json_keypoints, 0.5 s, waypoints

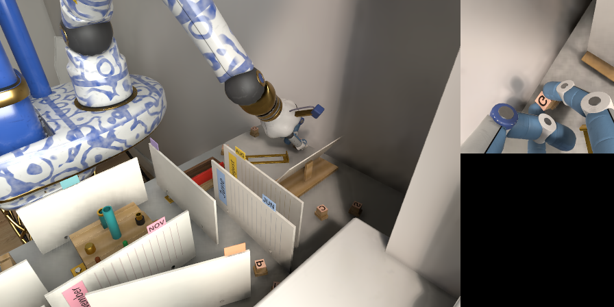R 357 -406 32, 67 -3 -74, -74 3 -67, 23, tips 0 26 108, 14 7 148, -14 7 147. Base. Camera -192 -813 470, 51 63 -59, 76 -65 -5
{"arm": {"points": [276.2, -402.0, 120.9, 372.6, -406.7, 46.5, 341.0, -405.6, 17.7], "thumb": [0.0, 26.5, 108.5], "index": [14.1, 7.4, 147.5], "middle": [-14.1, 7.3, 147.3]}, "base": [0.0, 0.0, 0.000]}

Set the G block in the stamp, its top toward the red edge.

{"arm": {"points": [276.1, -400.9, 128.2, 366.6, -406.3, 48.4, 346.5, -405.6, 30.2], "thumb": [0.0, 26.5, 109.4], "index": [6.4, 6.3, 144.3], "middle": [-6.6, 7.0, 144.7]}, "base": [-0.2, 0.0, 0.000]}
